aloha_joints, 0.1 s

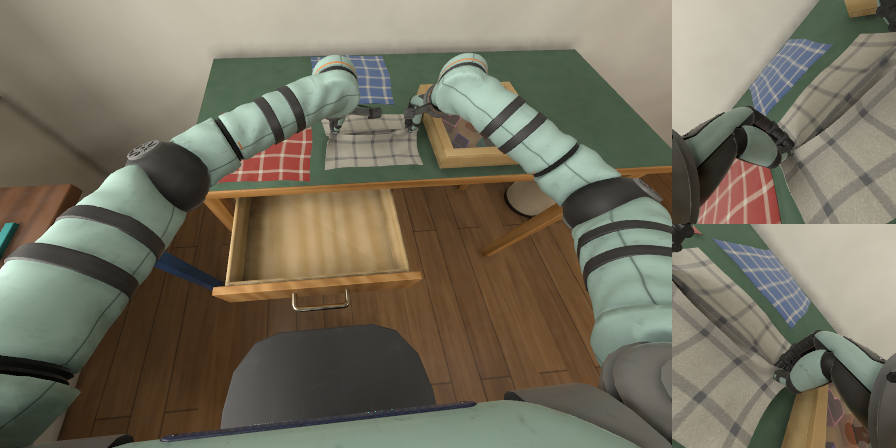R joints 63 53 -39 88 69 -84 65, 657 -250 832, 0 0 -100, 100 0 0, 0, tips 12 38 102, 17 49 104, 4 49 104. L joints 88 13 -60 59 63 -89 89, 660 -58 833, 0 0 -100, -100 1 0, 0, tips 11 -40 102, 16 -47 105, 3 -46 104. Torso joints 163. Base. Head -5 50. Camera 187 -8 1255, 44 -6 -89, -9 -100 2
[1.543, 0.234, -1.043, 1.029, 1.096, -1.551, 1.555, 0.00, 0.011, -0.040, 0.102, 0.016, -0.047, 0.105, 0.003, -0.046, 0.104, 1.094, 0.920, -0.687, 1.533, 1.212, -1.465, 1.141, 0.00, 0.012, 0.038, 0.102, 0.017, 0.049, 0.104, 0.004, 0.049, 0.104, 0.163, 0.000, 0.000, 0.000, -0.088, 0.872]

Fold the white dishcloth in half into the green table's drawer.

[1.558, 0.245, -1.025, 1.049, 1.123, -1.591, 1.562, 0.00, 0.016, -0.060, 0.090, 0.016, -0.029, 0.097, 0.004, -0.040, 0.101, 1.116, 0.933, -0.679, 1.544, 1.247, -1.501, 1.151, 0.00, 0.017, 0.058, 0.091, 0.017, 0.034, 0.097, 0.004, 0.042, 0.101, 0.163, 0.000, 0.000, 0.000, -0.088, 0.871]
